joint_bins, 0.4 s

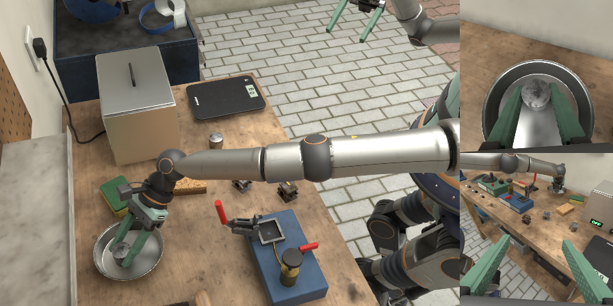R joints 44 34 -14 117 -80 87 -21, 399 -79 270, 8 89 -46, 99 -11 -4, 80. L joints 79 30 -105 14 -116 56 73, 620 612 38, 22 66 -72, 95 -31 0, 39. Torso joints 370. Camera 196 892 830, 33 -60 -73, -87 -49 0

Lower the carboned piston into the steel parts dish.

128 128 128 128 128 128 128 255 128 128 128 127 128 127 127 184 128
